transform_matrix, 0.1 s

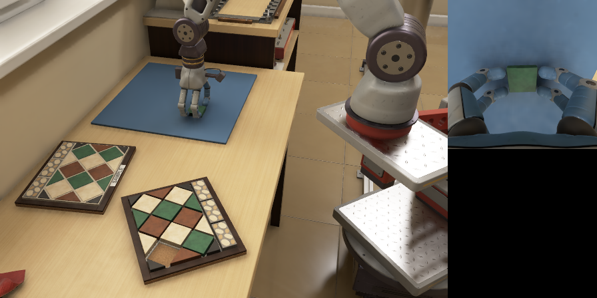R 655 -364 12, 0 1 -100, 67 74 0, 48, tips 19 -32 130, 18 32 130, -18 32 130, -18 -32 130. Base. Camera 1085 645 670, -37 -72 -59, -89 46 0
matrix: -0.742 0.670 -0.003 0.655 0.670 0.742 0.006 -0.364 0.006 0.002 -1.000 0.012; gripper: 0.048; thumb: 0.019 -0.032 0.130; index: 0.018 0.032 0.130; middle: -0.018 0.032 0.130; ring: -0.018 -0.032 0.130
base: 0.000 0.000 0.000

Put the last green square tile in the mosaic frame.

matrix: -0.743 0.669 -0.002 0.655 0.669 0.743 0.006 -0.364 0.005 0.003 -1.000 0.013; gripper: 0.041; thumb: 0.019 -0.028 0.130; index: 0.018 0.028 0.130; middle: -0.018 0.028 0.130; ring: -0.018 -0.028 0.130
